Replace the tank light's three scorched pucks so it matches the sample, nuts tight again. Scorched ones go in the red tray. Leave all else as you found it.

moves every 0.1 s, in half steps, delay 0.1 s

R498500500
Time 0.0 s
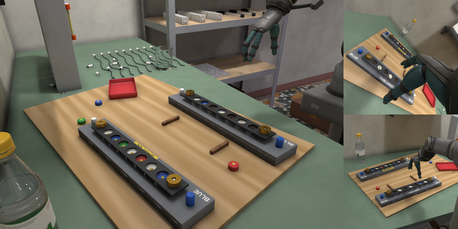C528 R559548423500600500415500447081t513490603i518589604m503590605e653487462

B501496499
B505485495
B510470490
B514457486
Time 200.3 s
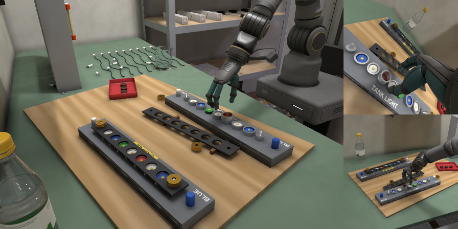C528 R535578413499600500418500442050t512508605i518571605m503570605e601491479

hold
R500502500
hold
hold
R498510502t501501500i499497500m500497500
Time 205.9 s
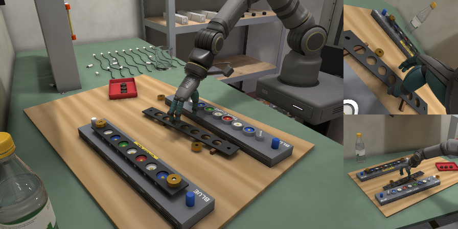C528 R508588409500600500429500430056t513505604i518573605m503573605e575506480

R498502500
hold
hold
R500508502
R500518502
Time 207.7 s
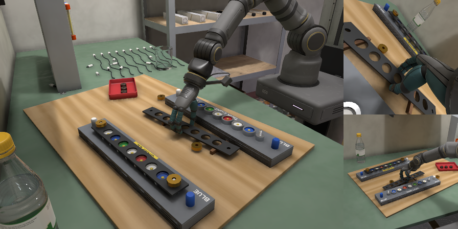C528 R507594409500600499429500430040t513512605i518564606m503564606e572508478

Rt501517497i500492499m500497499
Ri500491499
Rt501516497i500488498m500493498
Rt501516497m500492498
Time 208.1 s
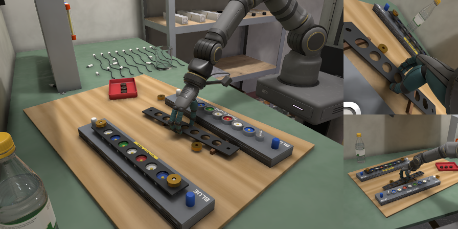C528 R507594409500600499429500430039t513514604i518565605m503566605e572508478

hold
hold
R500494502
R500484502
R500466502
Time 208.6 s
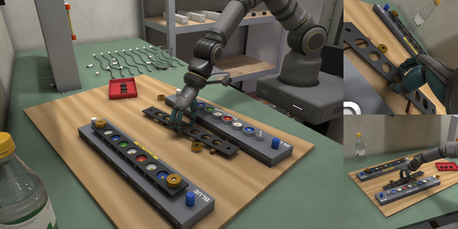C528 R508593409500600499429500430038t513514604i518565605m503565605e572508478

R500442500
R510426503500502500500
R527422510500506500500
R551438519500510500500
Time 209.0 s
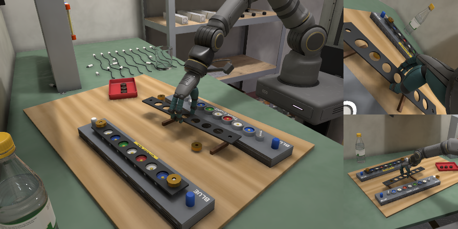C528 R508583409500600499428500430038t513514604i518565605m503565605e575505480

R574462528500516500500
R590484533500518500500
R596498537502520500500
R582508531502516500500
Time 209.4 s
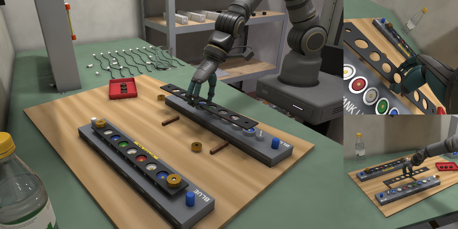C528 R522577414500600499422499437038t513514604i518564605m503565605e589495482

R555518521
R529520512500502498500
hold
R502504502
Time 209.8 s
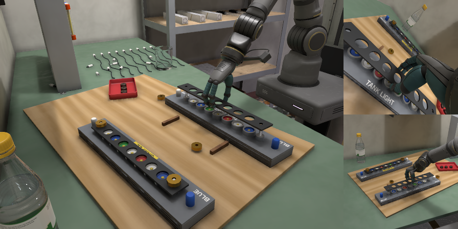C528 R532579418500600500419500442038t513514604i518564605m503565605e599491482

hold
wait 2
R500506500
R500512500498500500500
R500516500
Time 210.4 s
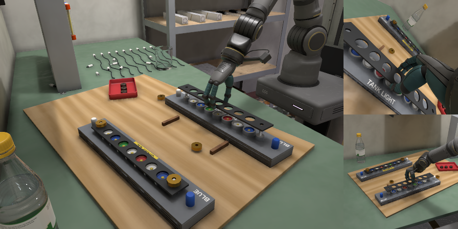C528 R532580418500600500419500442038t513514604i518564605m503565605e599491482

R498514502
R498514502
R498512500
R500508500
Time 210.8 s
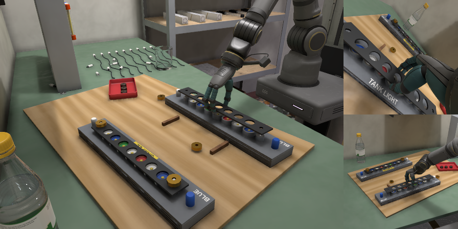C528 R532583418500600499419499442038t513514604i518564605m503565605e598491481

hold
hold
hold
R498508500498500500500
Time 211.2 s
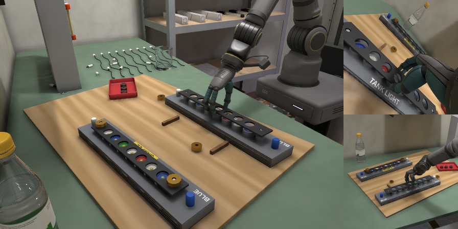C528 R532584418500600499419499442038t513514604i518564605m503565605e598491480

R498514500
R500518500
R500514502
R500510502
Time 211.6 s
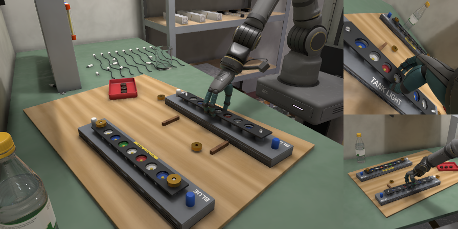C528 R532586418500600498419499442038t513514604i518564605m503565605e597492480

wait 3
Rt500509499i499494499m501497499
R498498500t500501500i500499500m500499500
Rt500499500i500501500m500501500
Rt500499500i500502500m500502500
Rt500498500i500502500m500503500
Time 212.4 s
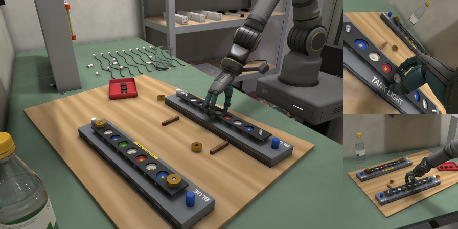C528 R532587418500600498419499442041t513512604i518566605m503566605e597492479

R500496500t500498500i500503500m500503500
R500488500t500495500i500504500m500504500
R498478502t500496500
R492464508t500498500
R485454517500498500500
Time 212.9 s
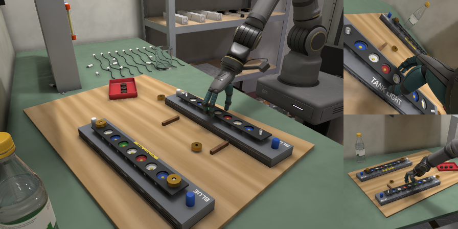C528 R532585418500600498419499441050t513508605i518570605m503570605e597492480

R464456540500492500500
R442470563500486500500e473506560
R423486583502478500500e448520577
R413494591502470500500e433534594
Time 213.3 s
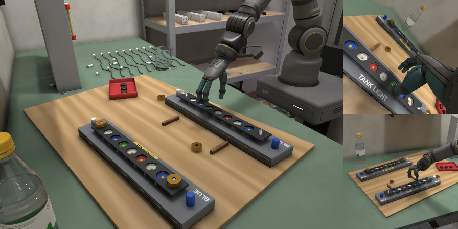C528 R527578424500600498421499438051t513508605i518571605m503571605e597491487

R411498597500466500500
R410498599500464500500
R410498599500464502500
R411500595502464502500
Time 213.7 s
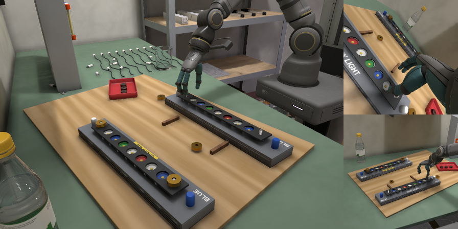C528 R511577440500600499435499424051t513508605i518571605m503571605e585499504

R415504593502468502500
R419512589502472500500
R434532574500482500500
R449554555500490500500
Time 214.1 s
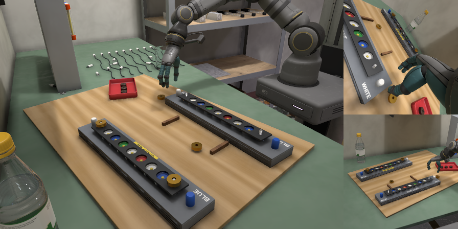C528 R495577457500600499452499412051t513508605i518571605m503571605e574512515

R470564532
R485558515
R496538504
hold
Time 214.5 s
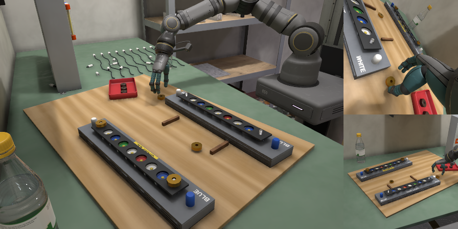C528 R489588465500600499456499410051t513508605i518571605m503571605e568522518

hold
hold
R500510500t500503500i500497500m500497500
R498520500t500505500i500495500m500495500
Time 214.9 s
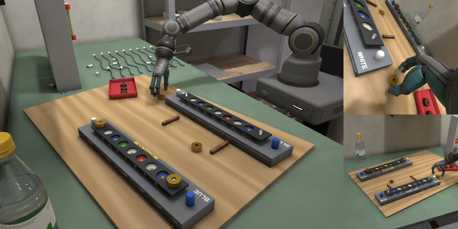C528 R489590465500600499456499410051t513508605i518571605m503571605e568522518

R498528498502500500500t500505500i500495500m500495500
R498524498t500505500i500495500m500495500
R500516500t500504500i500495500m500495500
R500506500t500504500i500495500m500495500
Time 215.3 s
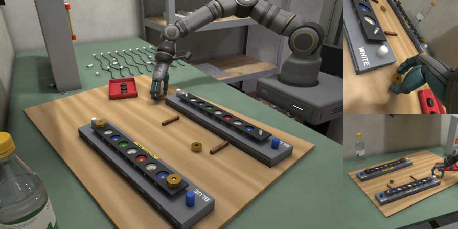C528 R488594465500600500456500410039t513513605i518565605m503565605e567524517

Rt500504500i500495500m500495500
Rt500504500i500495500m500495500
Rt500504500i500495500m500495500
Rt500504500i500495500m500495500
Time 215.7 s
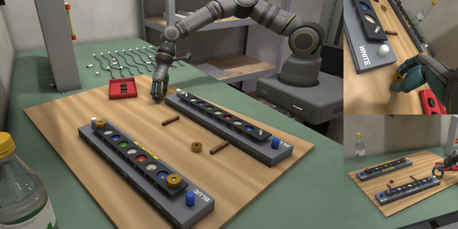C528 R488595465500600500456500410028t513518605i518558605m503559605e567524517

Rt500505500i500495500m500495500
Rt499500500i500497500m500495500
Rt500502500m500499500
Rt500508498i500496499m500499499
Rt501514497i499494498m500498499
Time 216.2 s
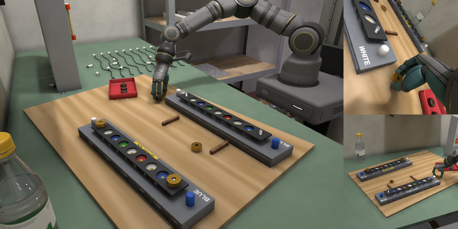C528 R488595465500600500456500410024t513518605i518555606m503554606e567524517

R500498500t501514496i499493497m500497498
R500490500t501514496i499491497m500495498
R500478500t501513497
R502454500
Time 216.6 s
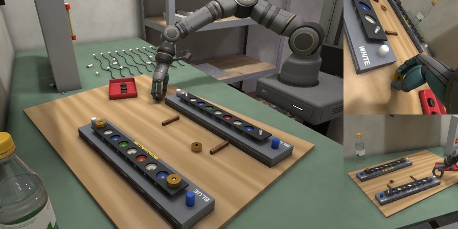C528 R488594465500600500456500410021t513521604i517555605m503555605e567524517

R504432498500498500500
R510424493500486500500
R515430487500470500500
R523444481500448500500
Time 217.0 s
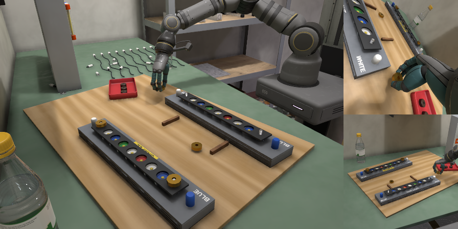C528 R489584465500600500458500409021t513521604i517554605m503555605e569520517

R533458474500428500500
R540474470500410500500
R544486465500400500500
R546494463500394500500
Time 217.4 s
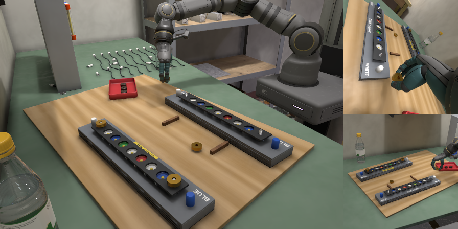C528 R494576461499600500497500400021t513521604i517554605m503555605e566523514

R548498463500392500500
R550500463500396498500
R550500465502402498500
R546502467502414500500
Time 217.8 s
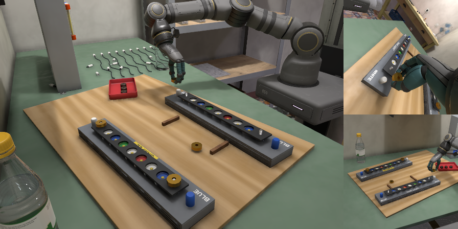C528 R503575454499600499559500419021t513521604i517554605m503555605e558531501

R540500470502428500500
R527500480500456500500
hold
R502500500500496500500
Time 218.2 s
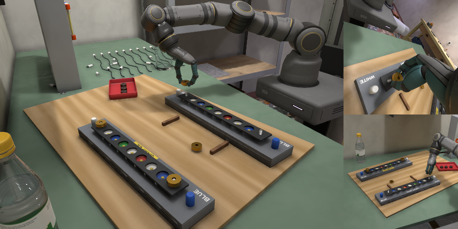C528 R510575449500600499589500455021t513521604i517554605m503555605e557533490

hold
hold
R500510500502500498500
R500520502
